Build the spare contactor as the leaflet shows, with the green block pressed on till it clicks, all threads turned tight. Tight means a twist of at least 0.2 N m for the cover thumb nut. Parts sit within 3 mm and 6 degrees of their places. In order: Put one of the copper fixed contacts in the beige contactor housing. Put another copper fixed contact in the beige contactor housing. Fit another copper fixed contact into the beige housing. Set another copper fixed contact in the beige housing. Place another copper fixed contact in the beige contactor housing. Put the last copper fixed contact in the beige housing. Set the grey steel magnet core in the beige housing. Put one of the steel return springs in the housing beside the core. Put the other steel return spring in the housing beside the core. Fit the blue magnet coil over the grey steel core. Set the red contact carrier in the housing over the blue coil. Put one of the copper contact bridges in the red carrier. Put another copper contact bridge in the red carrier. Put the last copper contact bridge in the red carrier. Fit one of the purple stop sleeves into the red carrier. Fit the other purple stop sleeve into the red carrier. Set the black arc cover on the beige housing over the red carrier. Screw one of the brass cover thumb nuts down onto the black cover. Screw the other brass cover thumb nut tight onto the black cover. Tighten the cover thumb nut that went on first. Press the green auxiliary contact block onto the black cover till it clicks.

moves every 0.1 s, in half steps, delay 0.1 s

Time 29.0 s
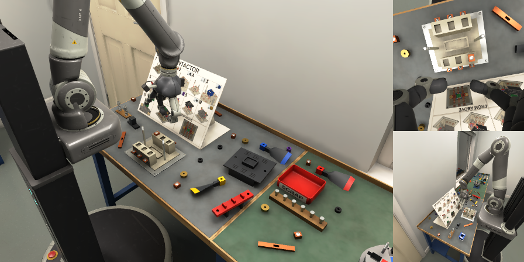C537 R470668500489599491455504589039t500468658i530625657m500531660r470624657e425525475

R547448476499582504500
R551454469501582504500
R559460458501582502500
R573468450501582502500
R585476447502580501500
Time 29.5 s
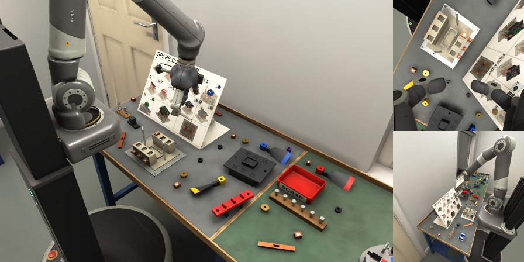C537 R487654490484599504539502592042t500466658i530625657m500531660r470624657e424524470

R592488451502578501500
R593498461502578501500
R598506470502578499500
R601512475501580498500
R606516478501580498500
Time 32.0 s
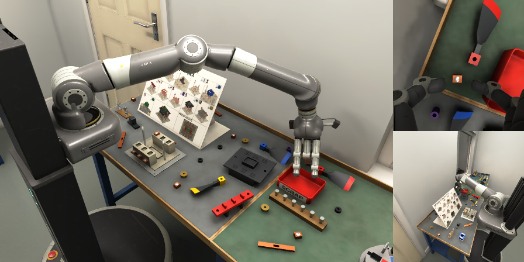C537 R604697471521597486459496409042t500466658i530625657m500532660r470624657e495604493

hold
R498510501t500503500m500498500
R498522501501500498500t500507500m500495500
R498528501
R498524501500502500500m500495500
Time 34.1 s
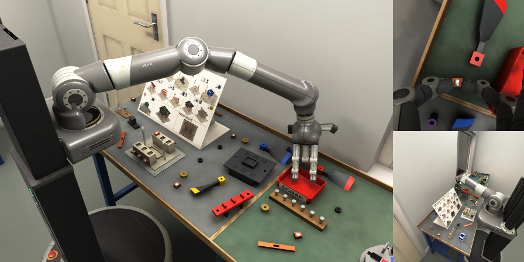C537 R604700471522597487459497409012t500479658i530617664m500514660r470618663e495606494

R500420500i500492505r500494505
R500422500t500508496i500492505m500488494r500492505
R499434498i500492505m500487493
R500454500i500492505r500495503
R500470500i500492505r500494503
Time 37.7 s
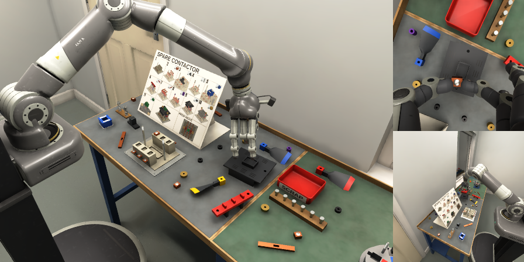C537 R543670467524596488460499408012t500479659i530595676m500514661r470595676e437565494

R370498497501510502500
R371500499498510501500
R370502502498510501500
R371504506501510502500
R371504508501512502500
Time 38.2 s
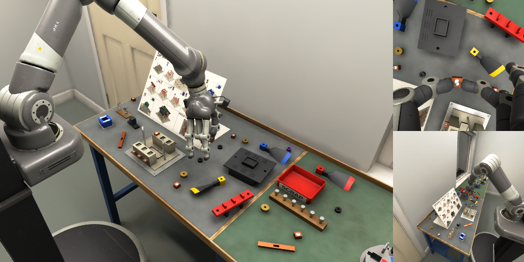C537 R503670467524596487451500413012t500479659i530595676m500514661r470595676e406546497

R374504509501514502500e403468496
R373506513500516500500e407458472
R375510515500516500500e414460462
R380518517500518500500e416480482
R395532519500520500500e429502508
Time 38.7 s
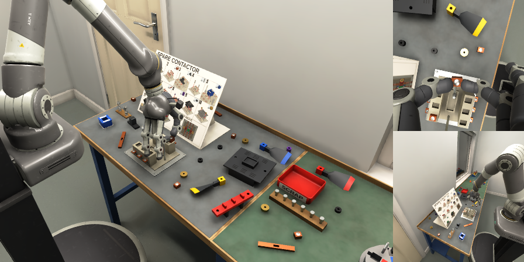C537 R472672469523596486441502419012t500479659i530595676m500514661r470595676e386537491

R424548519500518500500e465518529
R456556515500514500500
R482550509
R495534504
R500514500502500501500
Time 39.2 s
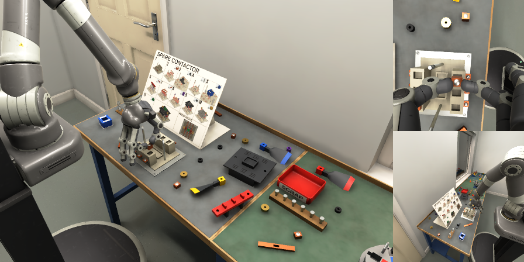C537 R453685473522596482430503428012t500479659i530595676m500514661r470595676e380541497

R500502500
hold
hold
R500504500499500502500
R501508498499502502500
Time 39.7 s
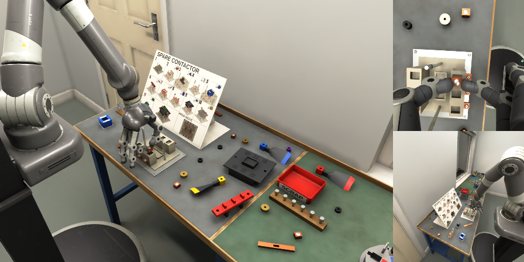C537 R453686473521596483430503428012t500479659i530595676m500514661r470595676e381540497

R502510499
R500510500
R500510500
R500510500
R500506500
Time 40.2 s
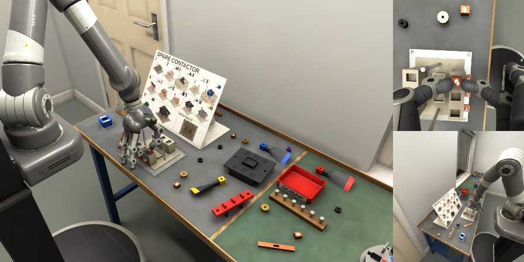C537 R453689473520596482430502429012t500479659i530595676m500514661r470595676e384542498

hold
hold
hold
R500502500t500504498m500493497
R500504500t500499500m500499500
R500504500t500498500m500502500
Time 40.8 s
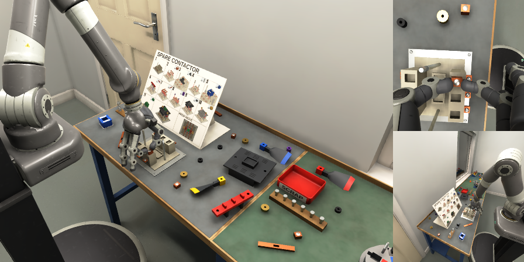C537 R453690473520596482429502429012t500479659i530595676m500514661r470595676e385542499

Rt500497500m500503500
Rt500496500i500502499m500506500r500502499
R500496500t500489501i500515492m500514500r500515492
R500474500t500491500i500517491r500520489
R503450497t500494499i500516490r500520488
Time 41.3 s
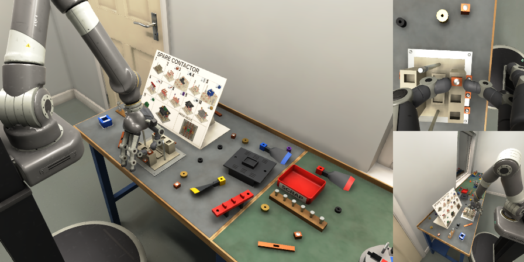C537 R453690473520596482430502429023t500474659i530599674m500520661r470599674e385542499

R513428488500496500500t500498499i500515489r500516489
R531418477498490501500i500512490r500510492
R556432457498482501500i500509493r500506495
R581454440498476501500i500505496r500503497
R595470431498474501500e579486465
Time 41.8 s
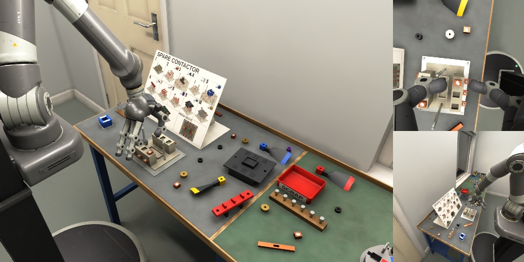C537 R462671466522596484438501422038t500468658i530623658m500529661r470623658e381534486

R595478433498474501500r500501499e578504490
R592482436498476501500e579516507
R594484436498478501500e580524512
R594486436498480501500e582532516
R593490438499482498500e584536509
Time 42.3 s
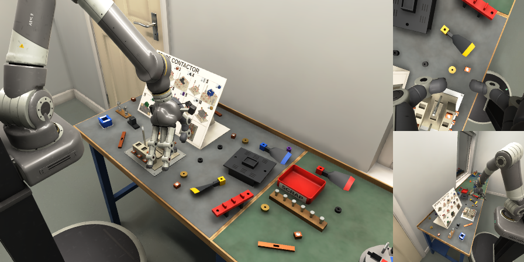C537 R489666448523597488457499410038t500468658i530624657m500529661r470625657e404538487

R591494441499484498500e586530488
R591498439499486498500e585524470
R590502437499486498500
R594506436499488498500
R601512432499488498500
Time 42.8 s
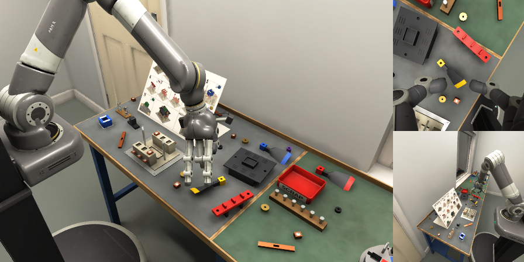C537 R512665433524597491470499405038t500468658i530624657m500529661r470625657e424545482

R603520429499486498500
R601524430499486498500
R599530432499486498500
R600538434499486498500
R598544435499482498500
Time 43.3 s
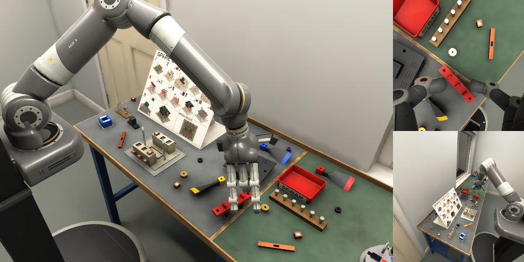C537 R543672412524597494484498401038t500468658i530624657m500529661r470625657e454564464

R594550436499480498500
R591556439499478496500
R586560444499478496500
R572556453499480496500
R556552463499484496500
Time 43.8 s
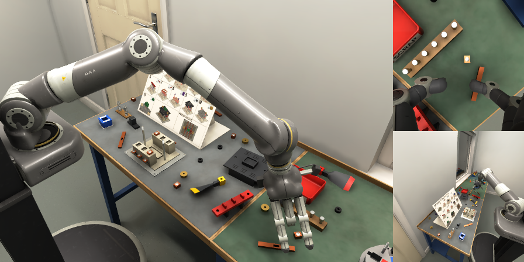C537 R566685396525597498502497400038t500468658i530624657m500529661r470625657e468585445

R534544482499490496500
R515534494
R505516503499498498500
R503504503
hold
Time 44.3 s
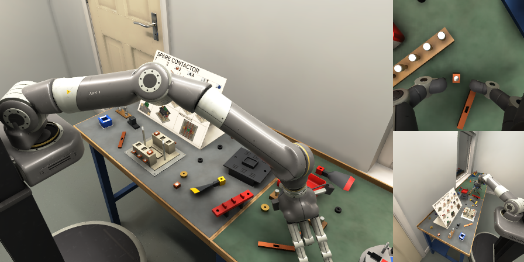C537 R574696391525597500511497401038t500468658i530624657m500529661r470625657e472599434

hold
hold
hold
R498512501t500506500m500494500
R498524501499502498500
R499528502m500494500
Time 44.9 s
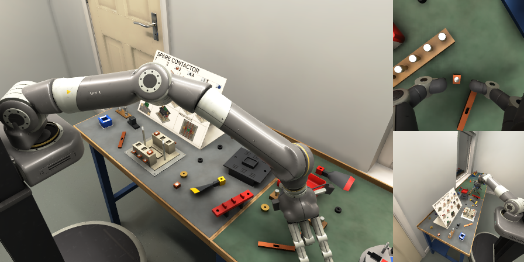C537 R574698391526597500510497401033t500470658i530624657m500526661r470625657e473600435

R499524502t500503500m500494499
R498518501t500502500m500494500
R499510498t500503500m500494500
Rt500504500m500495500
R500500500t500504500m500494500
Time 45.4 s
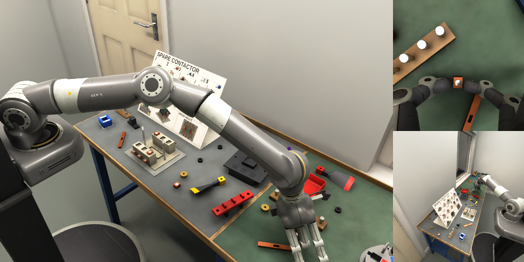C537 R574703391526596499510497401021t500475658i530624657m500518661r470625657e473602435

Rt500505500m500494500
Rt500505499m500495499
Rt500505499m500494499
Rt500501499m500498499
Rt500502498i500496503m500495497r500496503
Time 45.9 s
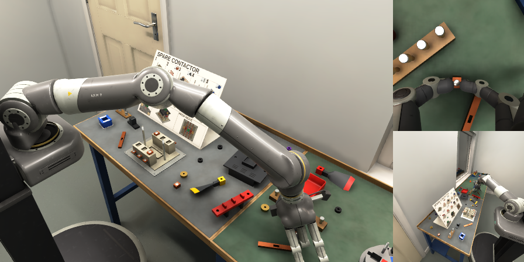C537 R574703391527596499510497401009t500480659i530624657m500512661r470625657e473602435

Ri500494505r500494505
Rt500504498i500492506m500493497r500493506
Ri500493506m500493497r500493506
R500496500i500492506m500494497r500492506
R497480503i500492505r500492506
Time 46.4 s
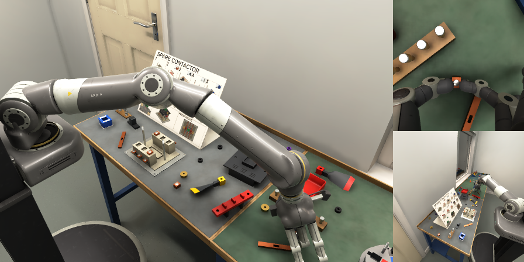C537 R574703391526596499510497401008t500480658i530616664m500511660r470616664e473602435

R489458512500498500500i500492505r500492505
R466444533500494500500i500492505m500493497r500492505e483428544
R443444556501490502500t500505498i500492505m500493496r500494504e472406562
R427448573501486502500i500492505r500493504e460396565
R418452577501484502500i500493504m500492495e451396560
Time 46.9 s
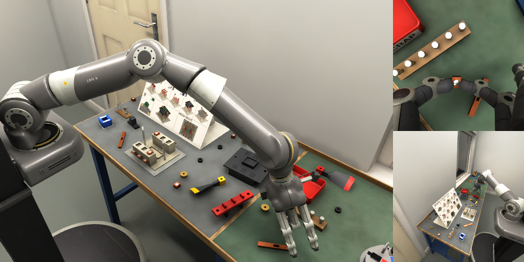C537 R565691400527596501515497401008t500480658i530603672m500511661r470605672e469587443

R411458583502482501500t500506497m500491495e443400554
R410462586502482501500i500497501m500490494r500496502
R410468586501482504500t500507496i500498501m500489494r500496502
R410472586501482504500t500508496i500498501m500488493
R410476586503482503500i500498501r500497501
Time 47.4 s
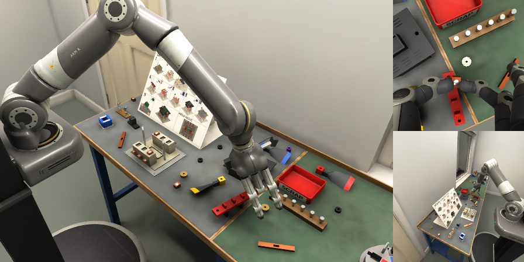C537 R538680425527596507533498406008t500480659i530597676m500511660r470598675e449556459

R408480586503482503500
R408484586501482502500r500498501
R409488588501482502500
R407492589503482503500
R409494588503482503500
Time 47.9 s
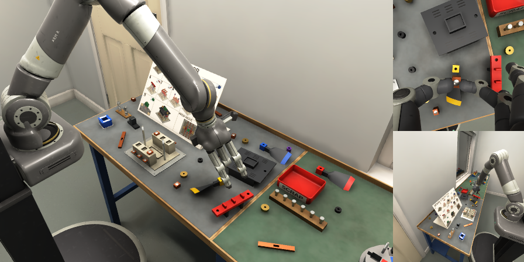C537 R515676447525596512547499412008t500480659i530595676m500511660r470595676e433542463

R411496588503482503500
R409500588503480503500t500507496i500499500m500489494r500499500
R411504588501480502500m500488493
R411506588501482502500m500489494
R414512585502484501500t500505497i500499500m500493496
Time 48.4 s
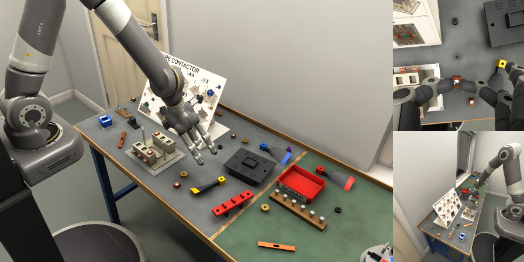C537 R490676471522596517562500422008t500480659i530594676m500511660r470594677e415532463

R421518579502484501500t500504498i500501500m500494497r500501500
R435526562501486502500i500502499m500493496r500502499
R452534545501490502500
R474536524502494501500m500494497
R492532509i500501499m500493496r500501499
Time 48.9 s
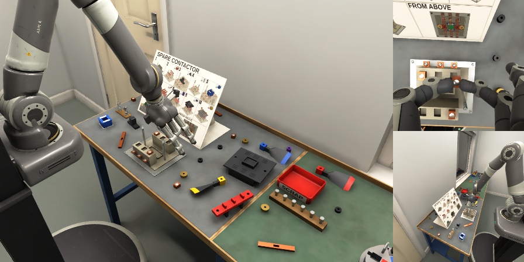C537 R471683489519596520571501430008t500480659i530596676m500511661r470596676e409530465

R500518500t500505497m500492495
R500506500t500504498m500494497
hold
Ri500501500r500501500
hold
